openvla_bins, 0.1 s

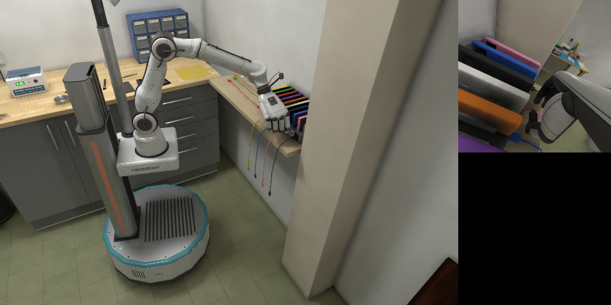R 241 -103 1427, 18 74 65, 39 56 -73, 9, tips 24 45 155, 25 89 157, 9 61 105, -14 57 94, -30 56 84. Base. Camera 1728, -1 -79 -61

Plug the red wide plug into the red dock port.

124 126 126 127 126 126 24 128 128 128 128 128 128 128 128 128 128 128 128 128 128 128 128 128 128
